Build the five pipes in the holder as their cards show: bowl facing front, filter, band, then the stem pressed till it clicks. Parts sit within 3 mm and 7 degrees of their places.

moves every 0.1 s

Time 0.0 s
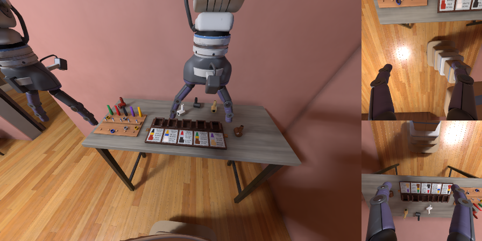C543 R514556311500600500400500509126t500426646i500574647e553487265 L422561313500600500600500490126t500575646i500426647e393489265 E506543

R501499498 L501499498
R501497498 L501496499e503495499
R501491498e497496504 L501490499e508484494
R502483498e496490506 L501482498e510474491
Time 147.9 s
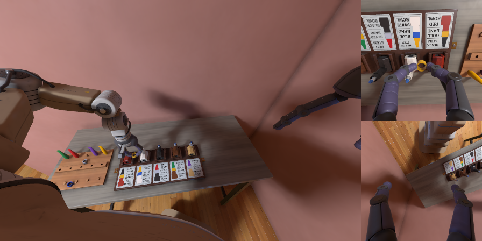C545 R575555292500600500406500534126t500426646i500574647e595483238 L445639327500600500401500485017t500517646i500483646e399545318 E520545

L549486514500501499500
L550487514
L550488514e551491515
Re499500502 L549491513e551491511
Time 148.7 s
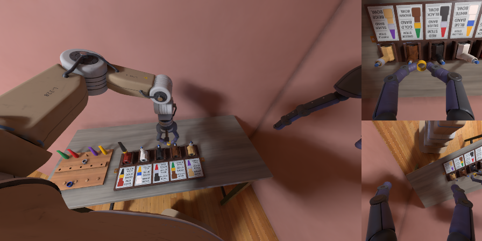C545 R574555291500600500406500534126t500426646i500574647e595483238 L485633339500600500401500486017t500517646i500483646e441539328 E520545

L521501505
L510500502
hold
hold
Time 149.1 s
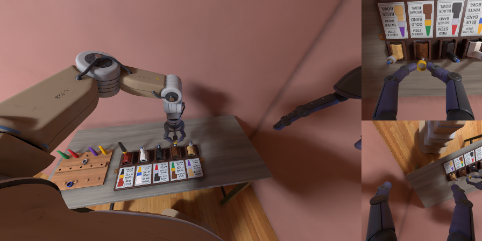C545 R574555291500600500406500534126t500426646i500574647e595483238 L493634342500600500401500486017t500517646i500483646e447540327 E520545

hold
hold
hold
L498499498
hold
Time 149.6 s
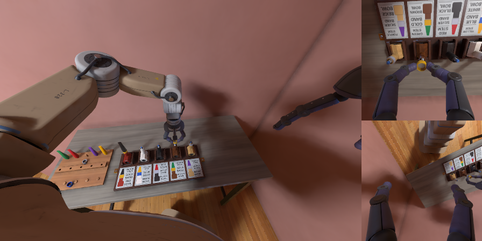C545 R574555291500600500406500534126t500426646i500574647e595483238 L493634342500600500401500486017t500517646i500483646e446540327 E520545

hold
L499499499
hold
hold
L499505498
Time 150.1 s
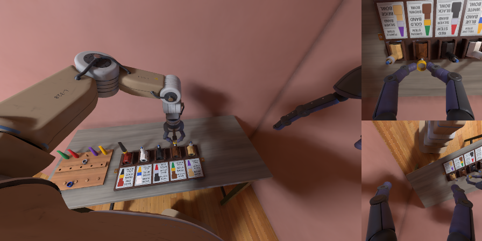C545 R574555291500600500406500534126t500426646i500574647e595483238 L492634342501600500401501486017t500517646i500483646e446540327 E520545

L499511498
L499509499
L500506499
L500507499
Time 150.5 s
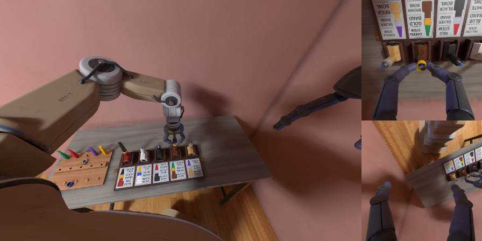C545 R574555291500600500406500534126t500426646i500574647e595483238 L492638342500600500401500486017t500517646i500483646e447543327 E520545

L499508499
L499507499
L499505498
L499502498
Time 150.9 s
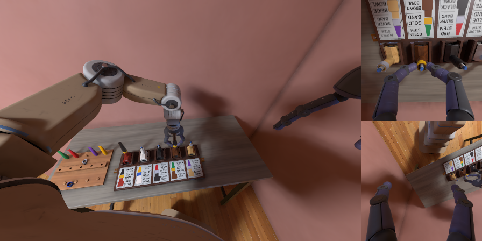C545 R574555291500600500406500534126t500426646i500574647e595483238 L492642342500600500401500486017t500517646i500483646e447545327 E520545

hold
L500499499
hold
hold
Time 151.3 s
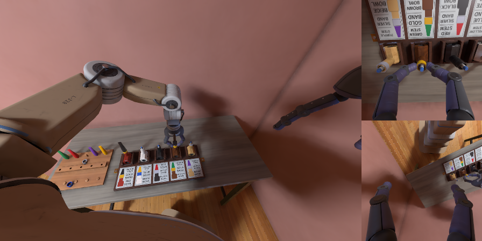C545 R574555291500600500406500534126t500426646i500574647e595483238 L492642342500600500401500486017t500517646i500483646e447545327 E520545

Lt500494498i500509497
Lt500498499i500503499
L499498499500501500500t500501500i500499500
Lt500503500i500497500
L499498499500501500500t500505500i500495500
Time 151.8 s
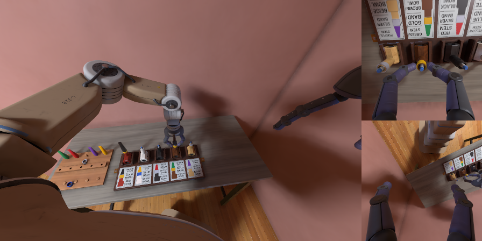C545 R574555291500600500406500534126t500426646i500574647e595483238 L492642342500600500401500487022t500519646i500481646e447545327 E520545

L499496499t500511500i500490500
L499489499t500509500i500492500
L496481499t500505500
L484476500
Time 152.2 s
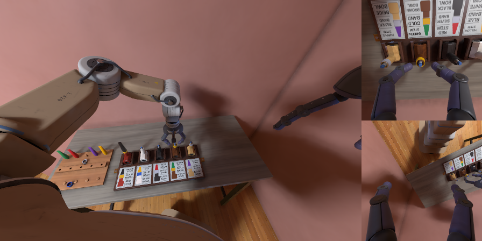C545 R574555291500600500406500534126t500426646i500574647e595483238 L491636342501600500401501487040t500529646i500472646e446543327 E520545

L471474502
L457485503
L448496504e455494499
L445502503e454496496
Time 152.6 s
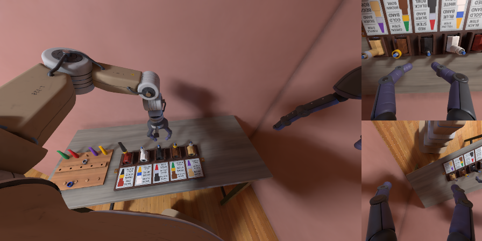C545 R574555291500600500406500534126t500426646i500574647e595483238 L472632344501600500401501487040t500529646i500472646e429538328 E520545

L444503502e455499492
L444503500e456501489
L446503498
L445502498
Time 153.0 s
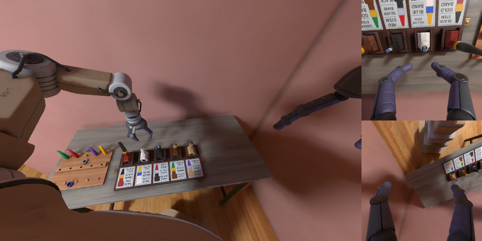C545 R574555291500600500406500534126t500426646i500574647e595483237 L450633344501600500401501487040t500529646i500472646e408537322 E520545

L446503496
L445503494
L445503493
L447502492
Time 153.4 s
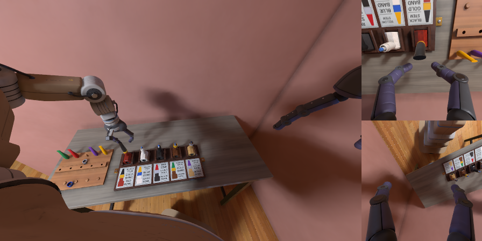C545 R574555292500600500406500534126t500426646i500574647e596483238 L423636342501600500401501487040t500529646i500472646e390540312 E520545

L447502490500499501500
L447502489
L447502488
L448502486
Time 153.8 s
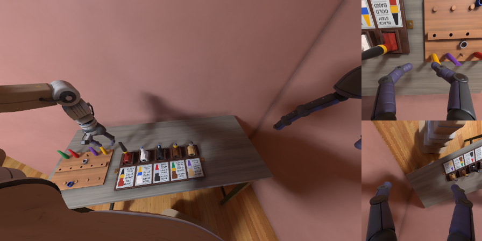C545 R575555292500600500406500534126t500426646i500574647e596483238 L403637338501600500401501486040t500529646i500472646e377543298 E520545

L447504485
L451510485
L454518484
L460525485
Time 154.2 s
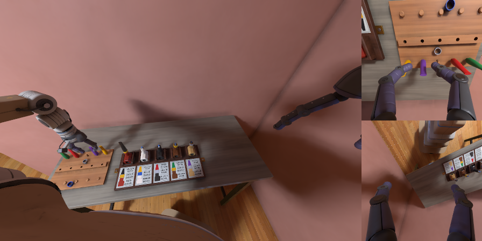C545 R575555292500600500406500534126t500426646i500574647e596483238 L381642332501600500401501486040t500529646i500472646e370546286 E520545

L464529485
L473523489
L482514493
L493505496
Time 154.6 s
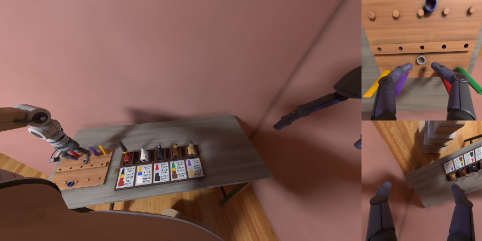C545 R575555292500600500406500534126t500426646i500574647e596483238 L368653328501600500401500486040t500529646i500472646e370548285 E520545

hold
hold
L501498499
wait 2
L502498499
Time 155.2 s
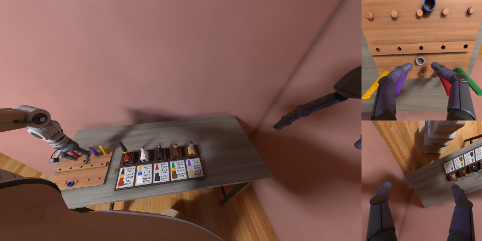C545 R575555292500600500406500534126t500426646i500574647e596483238 L368654327500600500401500486040t500529646i500472646e370548285 E520545

hold
L502498499
hold
hold
hold
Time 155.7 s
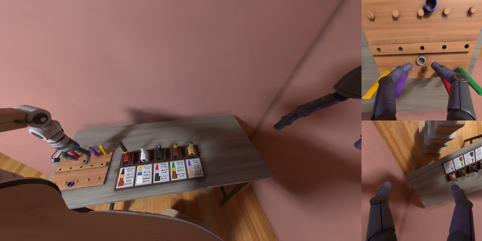C545 R575555292500600500406500534126t500426646i500574647e596483238 L368654327500600500401500486040t500529646i500472646e370548285 E520545

L501503498t500495500i500505500
L502509498
L502511498t500495500
L501511498t500495500i500505500
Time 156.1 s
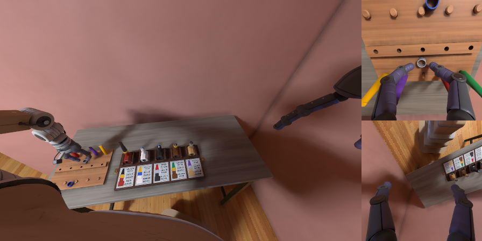C545 R575555292500600500406500534126t500426646i500574647e596483238 L369657327500600500401500486032t500524646i500476646e371549288 E520545

L500509498t500495500i500505500
L500504499t500495500
Lt500495500i500505500
L501499498t500495500i500505500
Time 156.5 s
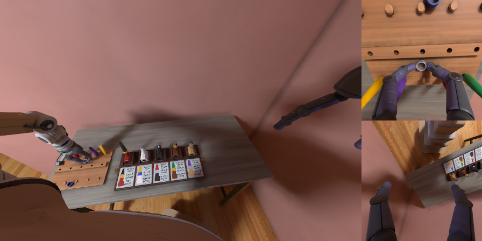C545 R575555292500600500406500534126t500426646i500574647e596483238 L369660327500600500401500486021t500518646i500481647e372549289 E520545

Lt500499500i500501500
L501498498500501500500t500497499i500506498
L501495499t500493497i500511496
L501490499t500492496i500513495
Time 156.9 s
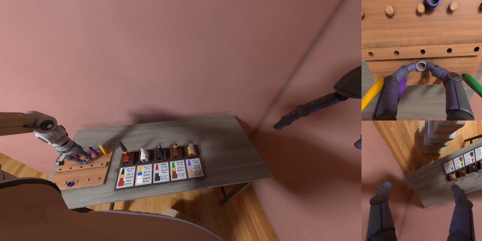C545 R575555292500600500406500534126t500426646i500574647e596483238 L369660327500600500401500487018t500517646i500482646e372549289 E520545

L501487499
L502485498t500491497i500513495
L509482495500503501500
L519480491500506500500
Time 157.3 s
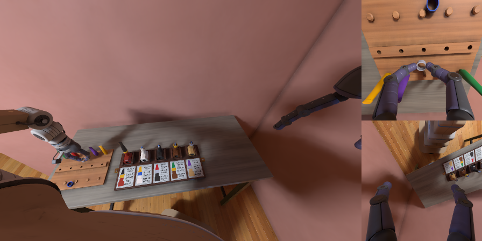C545 R575555292500600500406500534126t500426646i500574647e596483238 L370654327500600500401500489017t500516646i500483646e369548285 E520545

L533482485500509500500
L544485481500512500500
L550485481500514500500
L550485484499514500500
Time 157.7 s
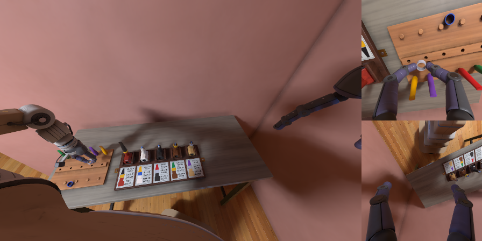C545 R575555292500600500406500534126t500426646i500574647e596483238 L388647320499600501400499506017t500516646i500483646e367548280 E520545

L550486488499514499500
L552486490499514499500
L552485493500514499500
L552485496499514499500
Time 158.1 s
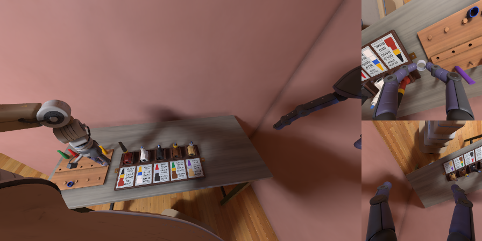C545 R575555292500600500406500534126t500426646i500574647e596483238 L410641316500600501404500527017t500516646i500483646e371546289 E520545

L553484500499515500500
L552484504500514500500
L551484508500514499500
L552485511499514499500e545489539
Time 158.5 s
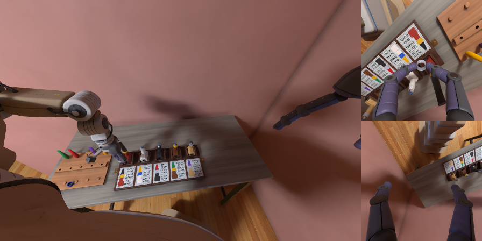C545 R575555292500600500406500534126t500426646i500574647e596483238 L432635318500600500412500548017t500516646i500483646e386544308 E520545

L550491515500514500500e548490536
L548496520500514500500e548495530
L547498523500514500500e546497525
L548498525500514499500e548496520
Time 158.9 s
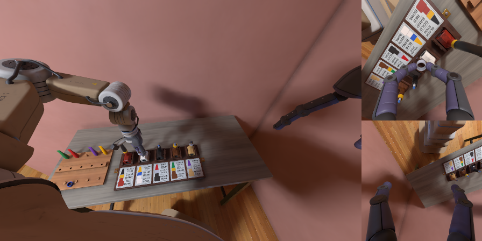C545 R574555292500600500406500534126t500426646i500574647e596483238 L454633328499600500424500566017t500516646i500483646e407541322 E520545

L542500525500513499500
L536499524501511500500
L526499517501508500500
L516501510501506499500
